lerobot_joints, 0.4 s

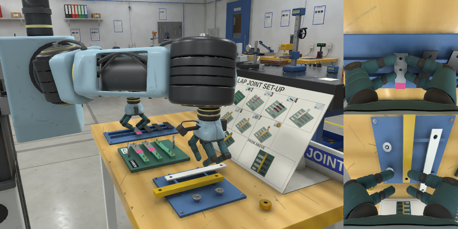R joints 99 62 -110 120 88 -77 -28, 406 -233 87, 0 0 -100, 9 100 0, 22, tips 19 -19 109, 19 19 109, -19 19 109, -19 -19 109. L joints 90 74 -113 111 -99 69 33, 410 337 13, 0 0 -100, 100 -10 0, 14, tips 19 15 108, 19 -15 109, -19 -15 109, -19 15 109. Torso joints 672. Base. Camera 6 -778 425, 45 85 -28, 88 -48 -2
{"right_j1.pos": 99.3, "right_j2.pos": 62.5, "right_j3.pos": -110.3, "right_j4.pos": 120.3, "right_j5.pos": 87.5, "right_j6.pos": -77.5, "right_j7.pos": -27.6, "right_grip.pos": 19, "right_thumb_x.pos": 18.6, "right_thumb_y.pos": -18.8, "right_thumb_z.pos": 109.3, "right_index_x.pos": 18.6, "right_index_y.pos": 19.0, "right_index_z.pos": 108.9, "right_middle_x.pos": -18.6, "right_middle_y.pos": 19.0, "right_middle_z.pos": 108.9, "right_ring_x.pos": -18.6, "right_ring_y.pos": -19.0, "right_ring_z.pos": 108.9, "left_j1.pos": 89.6, "left_j2.pos": 74.0, "left_j3.pos": -112.5, "left_j4.pos": 111.1, "left_j5.pos": -98.8, "left_j6.pos": 68.7, "left_j7.pos": 33.2, "left_grip.pos": 13, "left_thumb_x.pos": 18.5, "left_thumb_y.pos": 15.0, "left_thumb_z.pos": 108.3, "left_index_x.pos": 18.6, "left_index_y.pos": -15.3, "left_index_z.pos": 108.6, "left_middle_x.pos": -18.6, "left_middle_y.pos": -15.4, "left_middle_z.pos": 108.6, "left_ring_x.pos": -18.6, "left_ring_y.pos": 14.9, "left_ring_z.pos": 108.6, "t1.pos": 672.1, "forward.pos": 0.0, "left.pos": 0.0, "turn_left.pos": 0.0}

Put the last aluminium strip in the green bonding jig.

{"right_j1.pos": 99.3, "right_j2.pos": 62.6, "right_j3.pos": -110.3, "right_j4.pos": 120.3, "right_j5.pos": 87.5, "right_j6.pos": -77.5, "right_j7.pos": -27.6, "right_grip.pos": 20, "right_thumb_x.pos": 18.6, "right_thumb_y.pos": -19.0, "right_thumb_z.pos": 109.4, "right_index_x.pos": 18.6, "right_index_y.pos": 19.5, "right_index_z.pos": 109.3, "right_middle_x.pos": -18.6, "right_middle_y.pos": 19.5, "right_middle_z.pos": 109.3, "right_ring_x.pos": -18.6, "right_ring_y.pos": -19.5, "right_ring_z.pos": 109.3, "left_j1.pos": 90.9, "left_j2.pos": 74.7, "left_j3.pos": -111.5, "left_j4.pos": 112.8, "left_j5.pos": -98.1, "left_j6.pos": 70.9, "left_j7.pos": 33.6, "left_grip.pos": 0, "left_thumb_x.pos": 18.5, "left_thumb_y.pos": 11.3, "left_thumb_z.pos": 106.9, "left_index_x.pos": 18.6, "left_index_y.pos": -9.4, "left_index_z.pos": 105.6, "left_middle_x.pos": -18.6, "left_middle_y.pos": -9.5, "left_middle_z.pos": 105.6, "left_ring_x.pos": -18.6, "left_ring_y.pos": 8.7, "left_ring_z.pos": 104.9, "t1.pos": 672.0, "forward.pos": -0.1, "left.pos": -0.1, "turn_left.pos": 0.0}
